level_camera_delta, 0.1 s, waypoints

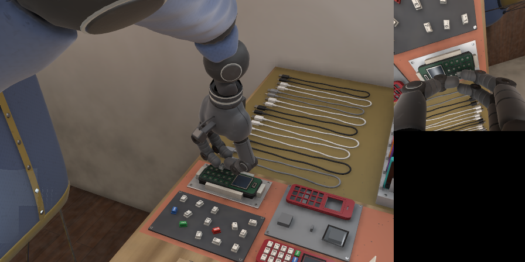R 64 535 759, 5 97 24, -71 -14 70, 0, tips 0 -12 159, 15 11 161, -15 7 160. Camera 573, 0 52 86, 100 -1 0

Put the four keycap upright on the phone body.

R500505509502487500500t500502499i500496498m500500500
